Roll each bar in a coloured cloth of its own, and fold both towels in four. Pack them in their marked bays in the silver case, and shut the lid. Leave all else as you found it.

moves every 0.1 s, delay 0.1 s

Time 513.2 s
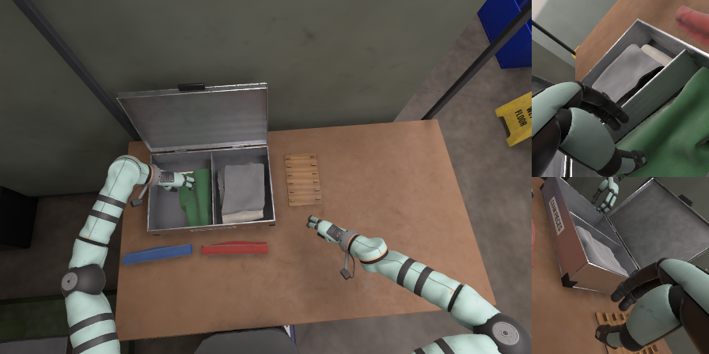C570 R541732292474594522428466561028t513519604i518560605m503559605e614660226 L437733325508600501402508482035t513484604i517437605m504436605e395691251

L513511502502499494500
L509515501501500495500
L506517500501500495500
L505517499501500496500
L503515499501500497500
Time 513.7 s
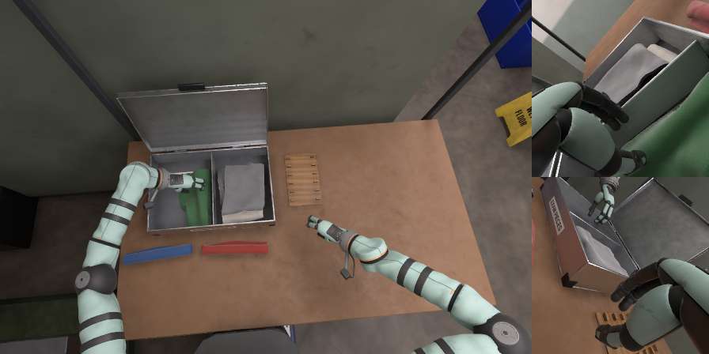C570 R540732292474594522428466561028t513519604i518560605m503559605e614660226 L443741326517598503403518481035t513484604i517437605m504436605e398698252

L502513499
L501509499
L500507498
L500507498
L500507498
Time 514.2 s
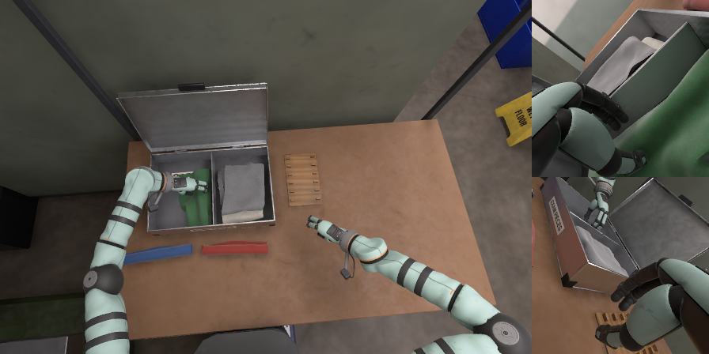C570 R541732292474594522428466561028t513519604i518560605m503559605e614660226 L444749327520598504404520481035t513484604i517437605m504436605e401703252

L500506498
L500506498
L499505499
L499504499
L500502498
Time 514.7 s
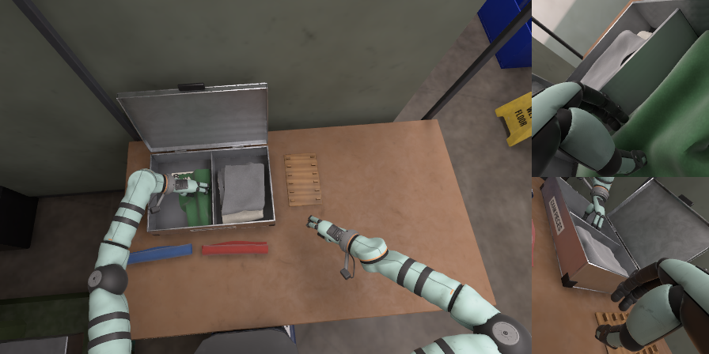C570 R540732292474594522428466561028t513519604i518560605m503559605e614660226 L444753327520598504404520481036t513484604i517436605m504436605e403705252

L500501498
L499500498m500501500
hold
hold
hold
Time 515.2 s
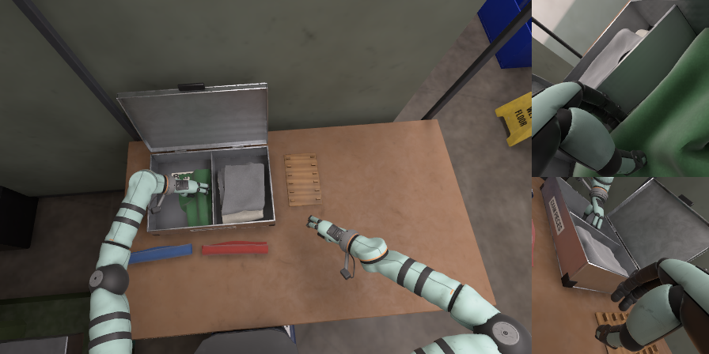C570 R541732292474594522428466561028t513519604i518560605m503559605e614660226 L444754327520598504404520481036t513484604i517436605m504436605e403705252

L500499499500500501500t500499500i500501500
L500499499500500503500t501491499i500506499m500503500
L500499498499499505500t501483497i500511498m500506499
L500499498499499505500t502479494i500515496m500508498
L501499498499500504500t501485496i500511498
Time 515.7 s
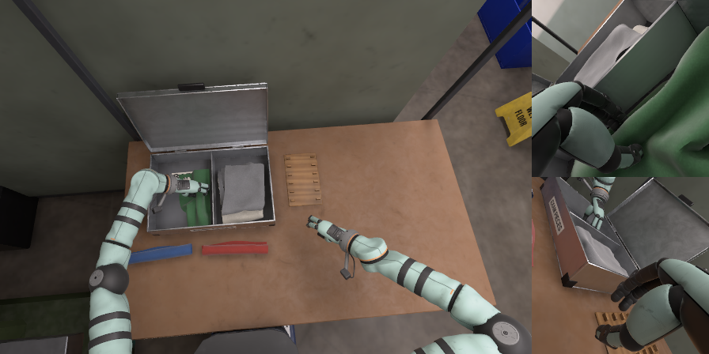C570 R541732292474594522428466561028t513519604i518560605m503559605e614660226 L444754327516599503403516480025t513478604i517441605m504438605e403704252

L501500498499500504500t500491498i500508499m500504499
L500500499499500504500t500495499i500505499m500503500
L500500499499500505500t500497499i500504499
L500501498500500505500t500498500i500503500m500502500
L500501498500500504500t500499500
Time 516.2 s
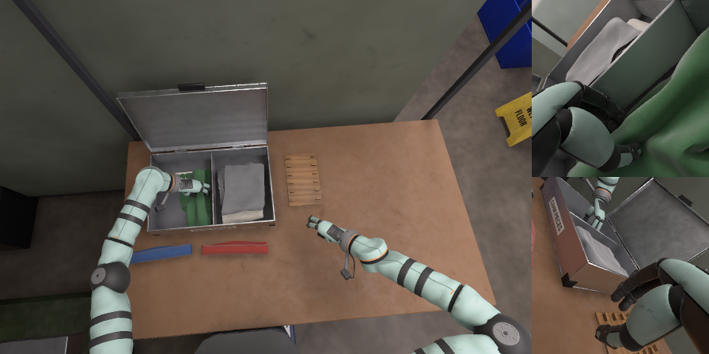C570 R541732292474594522428466561028t513519604i518560605m503559605e614660226 L445754327506600501402506480023t513477603i518442605m504440605e405702253

Lt500500501i500502500m500501500
Li500501500
hold
hold
Lm500501500
